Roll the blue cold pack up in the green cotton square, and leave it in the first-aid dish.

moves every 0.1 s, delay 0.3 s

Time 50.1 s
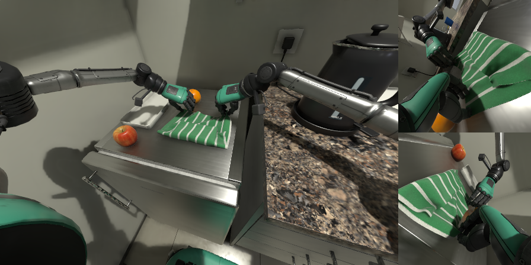C544 R518581358503593536404492526000t515531624i521545624m504546625r488547622l472549609e586543267 L480585373526592529408514536022t510479624i521441626m504444626r488440622l472439609e407521301

L504505498t505490500i500505500m500506500r500505500l501505500
L504504498t505491500i500505500m500504500r500505500l500505500
L503503498t505492500i500506499r500505500l500505500
L502502498t504492500r500505500l500505500
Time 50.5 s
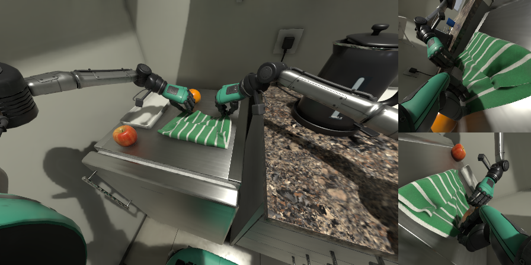C544 R518581358503593536404492526000t515531624i521545624m504546625r488547622l472549609e586543267 L481585373527592529408516536008t510472625i521447626m504450626r488446622l472444609e407522301

L501499498499500501500t503493500
L500495499500500502500t503493500
L501490499501500503500t502492500
L501487500502500504500t502492499
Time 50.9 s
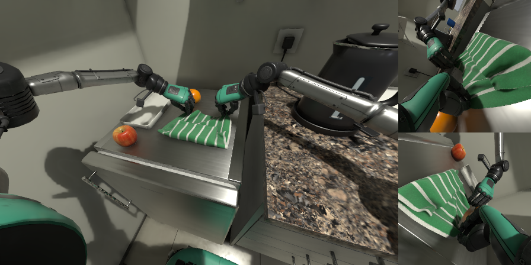C544 R518581358503593536404492526000t515531624i521545624m504546625r488547622l472549609e586543267 L481585372528592528408516536000t512464625i521453625m504453626r487452622l472450609e407521301

L501488500502500505500i499500500
L501491499502500505500t502492497i499503499m500503498
L500495499t502488496i499506498m501504498
L500498500t501498499i500500499m500498499r500496500l500496500
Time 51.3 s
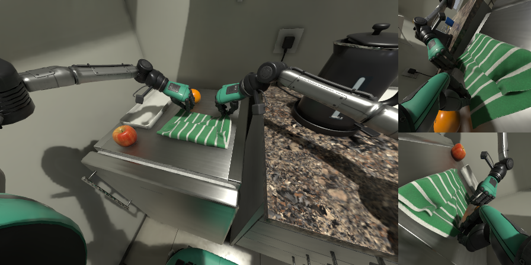C544 R518580358503593536404492526000t515531624i521545624m504546625r488547622l472549609e586543267 L482580372522593530407510537000t514460626i521450625m504452626r487453622l472451609e408518300

hold
Lm500498499
Lt502496499i500499500
Lt502495499i500499500
